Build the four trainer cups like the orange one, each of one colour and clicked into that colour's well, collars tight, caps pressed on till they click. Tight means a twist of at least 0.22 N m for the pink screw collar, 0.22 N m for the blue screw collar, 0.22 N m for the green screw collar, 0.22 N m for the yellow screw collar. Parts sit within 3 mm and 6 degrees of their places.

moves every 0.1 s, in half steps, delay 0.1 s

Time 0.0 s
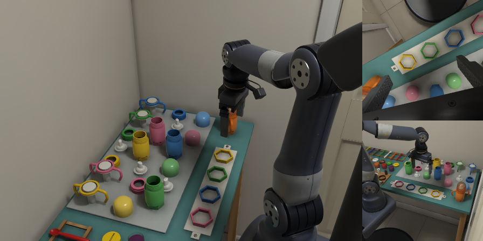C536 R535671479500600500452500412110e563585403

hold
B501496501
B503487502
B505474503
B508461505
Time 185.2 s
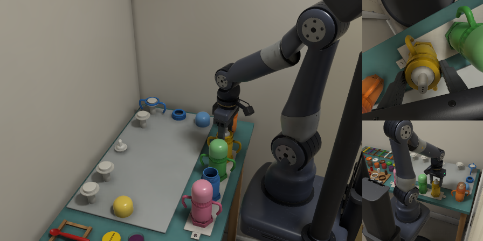C536 R532701502500600500446500416057e580585460

R501504502498596501500
R501504502498598501500
R501504502500596500500
R501504502500596500500
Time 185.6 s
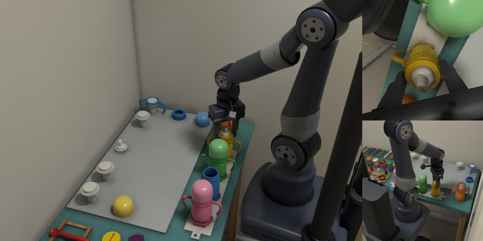C536 R532701502500600500404500472057e580585460

R501504502500596500500
R501504502500596500500
R501504502500596500500
R501504502500596500500
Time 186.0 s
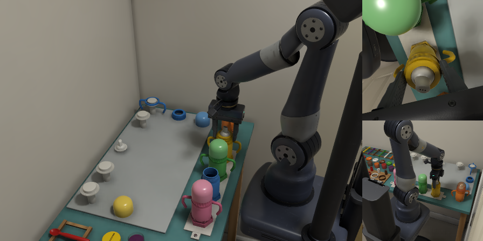C536 R532701502500600500409500542057e580585460

R503504501498592501500
R503504501500582500500
R503504501500570500500
R503504501500560500500
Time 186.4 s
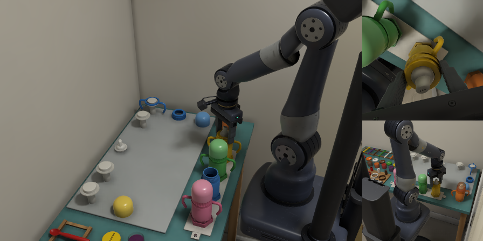C536 R532701502500600500452500588057e580585460

R503504501500550500500
R503502501500542500500
R501502502500528500500
R500502500500514500500
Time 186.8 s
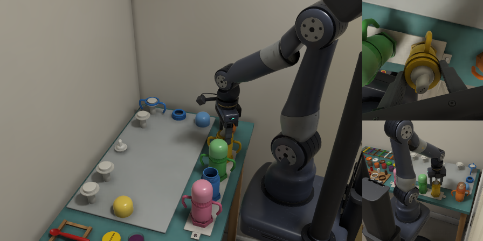C536 R532701502500600500483500598056e579585460

hold
hold
R500500500500504500512
hold
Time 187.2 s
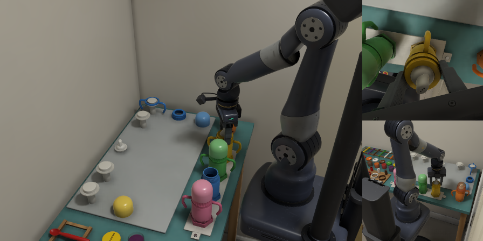C536 R532701502500600500485500599055e579585460

hold
hold
hold
hold
R500478500500498500500
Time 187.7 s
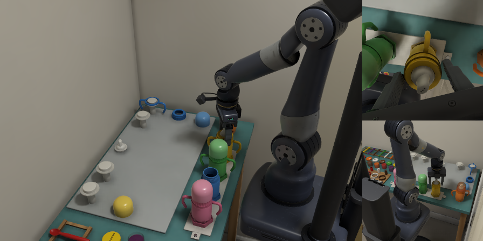C536 R532701502500600500487500599068e579585460

R496452497500492500500
R484428488500482500500
R469418476500472500503
R448434460500468500500
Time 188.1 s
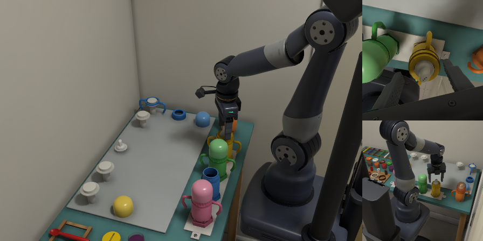C536 R531692501500600500480500598068e585586455

R430456447500468500500
R420480441498470501500
R415498437498468501500
R414512435498468501500
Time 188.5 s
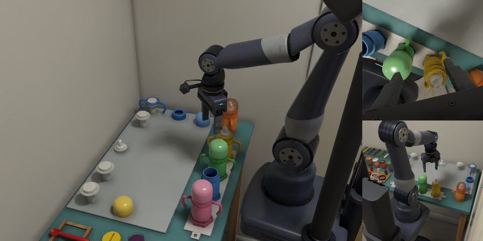C536 R517681490500600501458499591071e586586457

R416518434498468501500
R417524436498468501500
R418528438500468500500
R418532438500468500500
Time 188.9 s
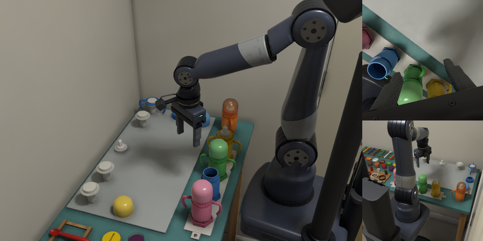C536 R498684476500600500437500578071e572586462

R418534438498468501500
R418534438498468501500
R419534440498468501500
R419534440498468501500
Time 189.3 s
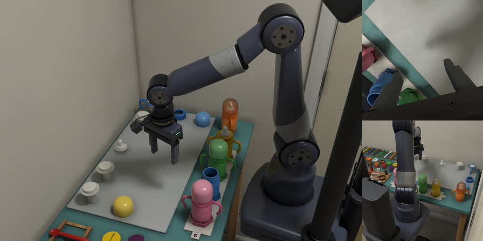C536 R480691462501600501420500560071e554589461

R419534440498468501500
R419534440498468501500
R425536443499470503500
R437542452499474503500
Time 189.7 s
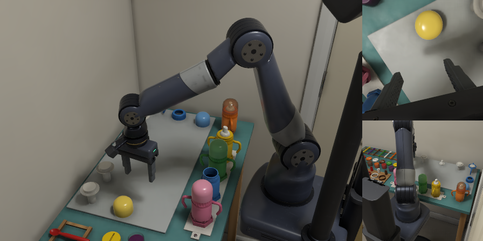C536 R463699449501600500408501540071e536596456

R456542465498478501500
R474536482500484500500
R490526494501490502500
R499512498
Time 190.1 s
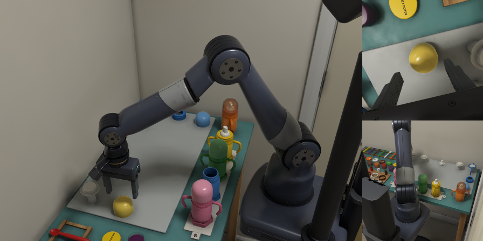C536 R452707441501600500403501524071e524604452

hold
R503498501
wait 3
R504498503
hold
R502498504
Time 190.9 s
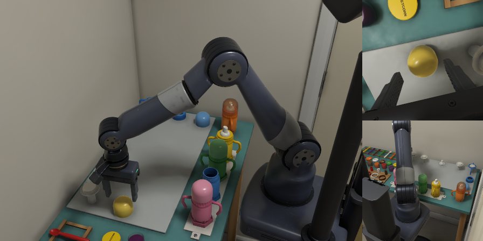C536 R452709441500600500402500522071e524605451

hold
hold
R503498501
R503510501
R503532501
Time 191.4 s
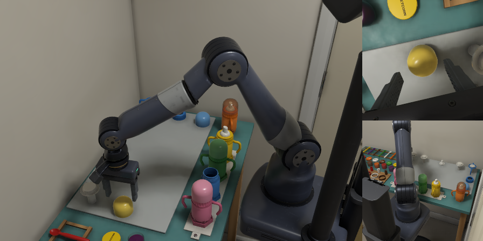C536 R452709441500600500402500522071e524605452

R501550502
R501554502
R501542502
R503524501
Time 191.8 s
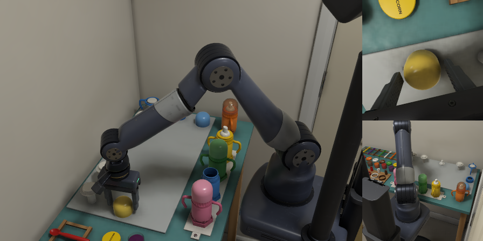C536 R452721441500600501402500522071e518609451

R503510501
hold
hold
R503498501500500500484
hold
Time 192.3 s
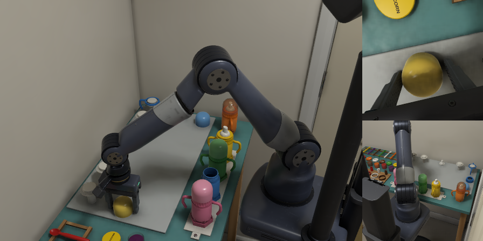C536 R452722441500600500402500522071e518610451

hold
hold
hold
hold
